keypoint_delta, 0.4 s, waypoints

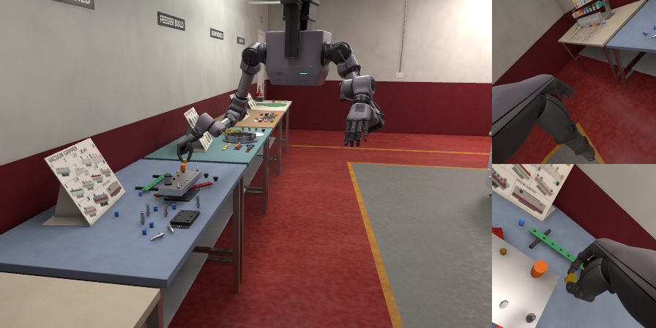R -304 485 2024, 0 100 -1, -99 0 17, 3, tips 14 34 123, 22 59 125, 5 44 63, -12 42 57, -28 39 52. L 397 280 1501, 0 100 0, 41 0 91, 96, tips 15 12 123, 26 -105 124, 5 -106 125, -16 -106 122, -40 -102 103. Base. Camera 615, 0 24 97, 100 -1 0

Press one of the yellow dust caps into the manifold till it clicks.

R487484399497500501506500500t505514496i499485494m500500500r500500500l500500500 L500500500500500499500500499i500500500m500500500 B500500500
